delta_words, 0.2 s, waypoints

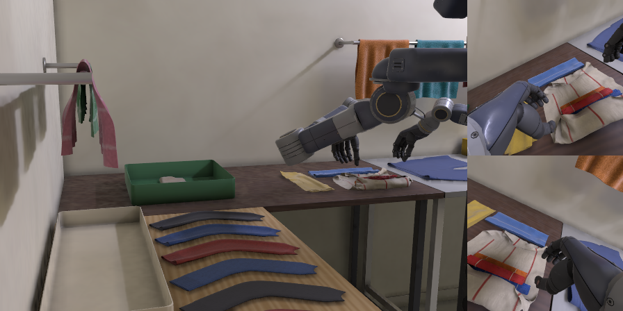R 623 369 1902, -29 96 0, -24 -8 97, 40, tips 15 19 124, 21 74 125, 4 74 125, -13 75 122, -27 77 109. L 424 367 1815, 25 96 10, 26 3 -96, 40, tips 15 -19 124, 21 -75 125, 4 -74 125, -12 -75 122, -27 -77 109. Base. Camera 468, 0 19 98, 100 0 0

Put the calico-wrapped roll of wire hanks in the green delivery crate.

R right 2 down 1 near 27 tipnear 3 ccw 1 tipright 1 open 1t500500500i500500500m500499500r500500500l500500500 L right 9 down 2 near 5 tipnear 1t500500500i500500500m500500500r500500500l500499500 B500500500
